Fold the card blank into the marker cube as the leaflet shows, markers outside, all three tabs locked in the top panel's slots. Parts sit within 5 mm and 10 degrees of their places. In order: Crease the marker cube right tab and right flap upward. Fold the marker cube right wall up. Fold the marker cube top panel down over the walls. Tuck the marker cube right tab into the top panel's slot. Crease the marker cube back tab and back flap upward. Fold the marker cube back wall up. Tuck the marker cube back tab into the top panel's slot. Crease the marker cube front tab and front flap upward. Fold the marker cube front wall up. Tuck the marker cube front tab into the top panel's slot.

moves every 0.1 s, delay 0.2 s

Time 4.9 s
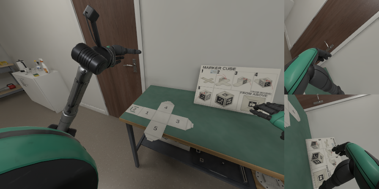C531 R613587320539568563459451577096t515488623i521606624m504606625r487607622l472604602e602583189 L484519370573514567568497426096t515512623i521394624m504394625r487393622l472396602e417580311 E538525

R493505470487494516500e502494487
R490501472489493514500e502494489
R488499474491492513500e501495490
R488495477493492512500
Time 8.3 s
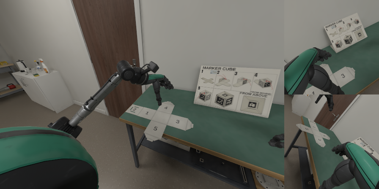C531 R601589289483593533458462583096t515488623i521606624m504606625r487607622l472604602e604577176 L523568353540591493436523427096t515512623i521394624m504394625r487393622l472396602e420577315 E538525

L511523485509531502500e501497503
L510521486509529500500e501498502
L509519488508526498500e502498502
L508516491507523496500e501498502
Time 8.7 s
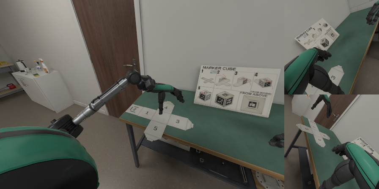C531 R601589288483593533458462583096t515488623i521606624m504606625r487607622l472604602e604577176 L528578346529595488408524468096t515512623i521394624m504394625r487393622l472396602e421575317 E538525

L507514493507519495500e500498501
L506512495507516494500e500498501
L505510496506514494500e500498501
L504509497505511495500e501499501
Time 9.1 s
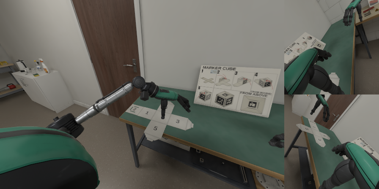C531 R601589289483593533458462583096t515488623i521606624m504606625r487607622l472604602e604577176 L531585342530595490405531501096t515512623i521394624m504394625r487393622l472396602e422575318 E538525

L504506499504508496500e501499501
L503504499503506497500e501499501
L502503499502504498500e500499501
hold
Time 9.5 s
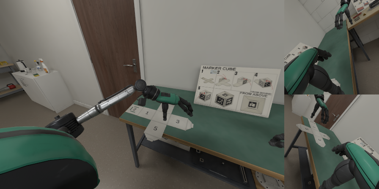C531 R601589289483593533458462583096t515488623i521606624m504606625r487607622l472604602e604577176 L533589341535593491409536518096t515512623i521394624m504394625r487393622l472396602e422574318 E538525

L500501500
hold
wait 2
B501501501
B505507503
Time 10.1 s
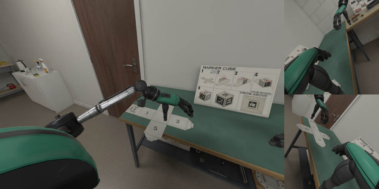C531 R601589289483593533458462583096t515488623i521606624m504606625r487607622l472604602e604577176 L534589341536593492409537521096t515512623i521394624m504394625r487393622l472396602e422574318 E538525

R499500500 B510516506
B516526510
B522535514
B527543516
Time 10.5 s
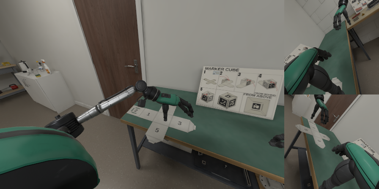C531 R601589289483592534458462582096t515488623i521606624m504606625r487607622l472604602e603577177 L534589341536593492409537521096t515512623i521394624m504394625r487393622l472396602e421574320 E538525

B530549519
B533553521
B535556522
B535558522
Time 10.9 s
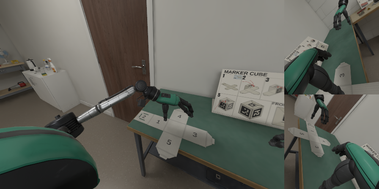C531 R601589288483593534458462583096t515488623i521606624m504606625r487607622l472604602e605577172 L534589341536593492409537521096t515512623i521394624m504394625r487393622l472396602e424574316 E538525

B535557522
B533554521
B531549519
B527543517
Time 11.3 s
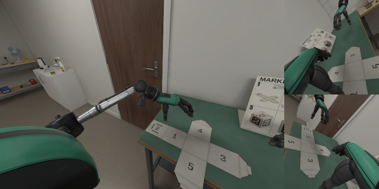C531 R601589288483593533458463583096t515488623i521606624m504606625r487607622l472604602e605577171 L534589341536593491410537521096t515512623i521394624m504394625r487393622l472396602e424574315 E538525

B523536514
B517528511
B511518507
hold
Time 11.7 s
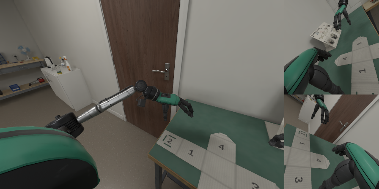C531 R601589288483593533458463583096t515488623i521606624m504606625r487607622l472604602e604577175 L534589341536593491410537521096t515512623i521394624m504394625r487393622l472396602e422574318 E538525

hold
hold
hold
hold
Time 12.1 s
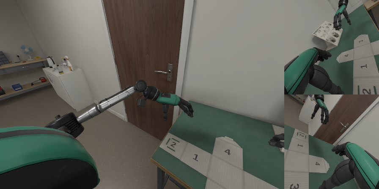C531 R601589288483593533458462583096t515488623i521606624m504606625r487607622l472604602e604577176 L534589341536593492409537521096t515512623i521394624m504394625r487393622l472396602e422574319 E538525

hold
hold
hold
hold
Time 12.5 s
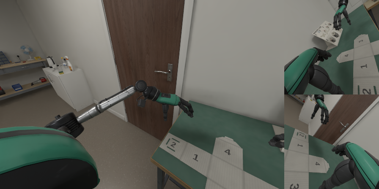C531 R601589288483593533458463583096t515488623i521606624m504606625r487607622l472604602e604577175 L534589341536593491409537521096t515512623i521394624m504394625r487393622l472396602e422574318 E538525

hold
hold
R500502500e499506502 L500502500e502506499
R500510500e497519505 L500509500e506521497
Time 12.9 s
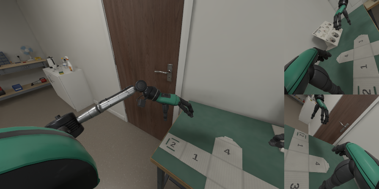C531 R601589288483593533458462583096t515488623i521606624m504606625r487607622l472604602e604577176 L534589341536593492409537521096t515512623i521394624m504394625r487393622l472396602e422574318 E538525

R500518500e496531507 L501518500e509535497
R500521501e497535507 L501521500e509539497
R500516501e498530507 L500516500e508534498
Re498519506 Le507523498
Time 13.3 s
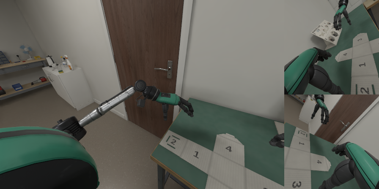C532 R600590287483593533458462583096t515488623i521606624m504606625r487607622l472604602e602579176 L532590339536593491409537520096t515512623i521394624m504394625r487393622l472396602e423577316 E538525

hold
hold
R499500499
hold
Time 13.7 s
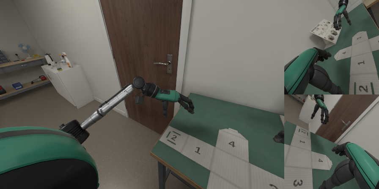C533 R598587285483593534458462583096t515488623i521606624m504606625r487607622l472604602e599583176 L531587337536593492409537520096t515512623i521394624m504394625r487393622l472396602e424582313 E538525

hold
E490502
E465508
E431517
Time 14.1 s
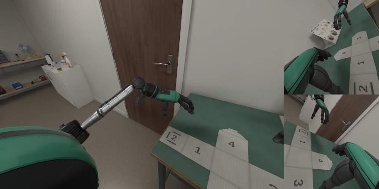C533 R598588285483593533458462583096t515488623i521606624m504606625r487607622l472604602e599583176 L531588337536593492409537520096t515512623i521394624m504394625r487393622l472396602e424582313 E538525

E401524
E385528
E389526
E413521
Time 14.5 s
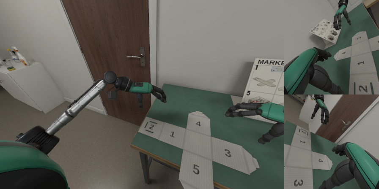C538 R578586311474593527436462567096t515488623i521606624m504606625r487607622l472604602e610581207 L499586342537593502407537494096t515512623i521394624m504394625r487393622l472396602e403580288 E521529

E448512
hold
hold
hold
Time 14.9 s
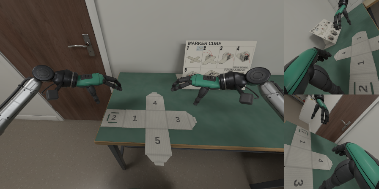C544 R545584333466593517417462541096t515488623i521606624m504606625r487607622l472604602e611579246 L460584335534593515415537462096t515512623i521394624m504394625r487393622l472396602e389578251 E501534

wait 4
Li499500500m500510500r500504501
Li497500500m500534493r500524499l501512505
Li495500500m501555471r501558481l504543504
Li495500500m502549457r502560455l507563481
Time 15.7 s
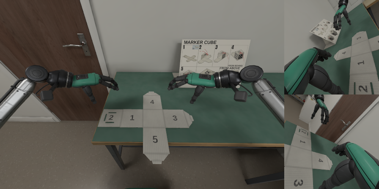C544 R543584334466593516416462540096t515488623i521606624m504606625r487607622l472604602e611579248 L458584335534593515416537461096t515512623i521394624m504394625r487393622l472396602e388578250 E500534

Lm502527462r503538450l506550456
Lm501508480r501511468l503522459
Lm501503492r501501489l500502478
Lm500500494l500498493
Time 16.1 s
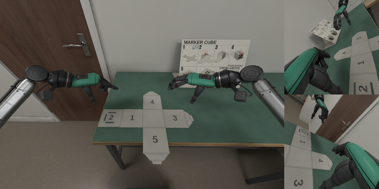C544 R543584334466593516416462540096t515488623i521606624m504606625r487607622l472604602e611579248 L458584335534593515416537461072t515512623i515395624m506455585r489460581l478460586e388578250 E500534

Lr500500498l500499496
Rm500499500 Lr500499495l501500496
Ri498500500m500485500r500492501l500498501 Lr500499496
Ri496500500m500453485r500462496l502480507 Lr500500498
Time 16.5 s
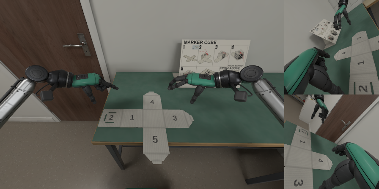C544 R543584334466593516416462540096t515488623i521606624m504606625r487607622l472604602e611579248 L458584335534593515416537461071t515512623i515395624m506456575r490461570l478461562e388578250 E500534

Ri495500500m501445465r502437471l505448498 Lr500500499
Rm502458453r502446450l507438471
Ri498500500m502482464r502473451l505459452
Rr501495473
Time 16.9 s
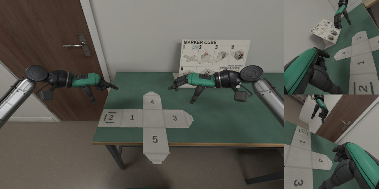C544 R543584334466593516416462540080t515488623i517606624m504561611r487566616l474580609e611579248 L458584335534593515416537461072t515512623i515395624m506456574r490460566l479461560e388578250 E500534

Rl500500485
Rr500501497l501500498
Rl501500498
Rl500501497
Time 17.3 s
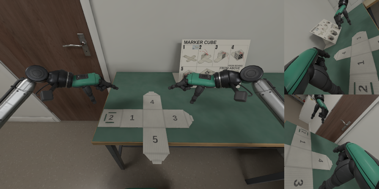C544 R543584334466593516416462540072t515488623i515605624m506543575r490540567l479538563e611579248 L458584335534593515416537461072t515512623i515395624m506456574r490460566l479461560e388578250 E500534

Rl500500498
Rl500500499
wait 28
R499501500498504499500t500502500i500499500 L506502497499499501500t500498501i500506502
R497504501497508498500t500507502i500493502 L513505493499497502500t500493502i500513502
R495507501495512496500t500512501i500489501 L521508490498495503500t500488501i500516498
R494509501494515495500t500514500i500485498 L526510488498494503500t500487501i500512496
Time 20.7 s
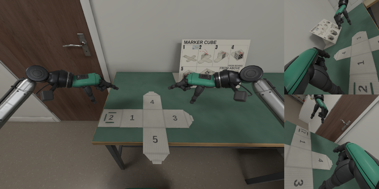C544 R543584334467593516417463542071t515488623i515605624m506543575r490540566l479539560e611579248 L459584334533593515416536460071t515512623i515396624m506456574r490460566l479461560e388578250 E500534

R493509501493517495500t500511497i500488495 L528510487498494503500i500509489
R493509502493517496500t500509492i500489487 L528510486498494504500i501511485
R493508502493517495500t500511484i500488485 L527510486498494504500i501509487
R493509502493517495500t500510485i500493490 L527511486497494504500t500500497i500503493
